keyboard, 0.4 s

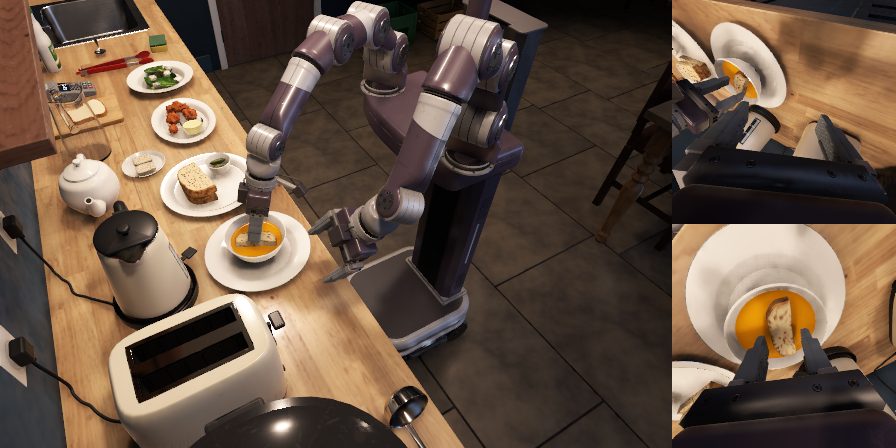R -189 766 702, -20 96 -18, 6 -18 -98, 46. L -26 703 576, -59 79 16, 30 40 -87, 94. Camera 1762, 0 73 68, 100 0 0

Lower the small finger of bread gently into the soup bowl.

R> d22 r47 w31 z30
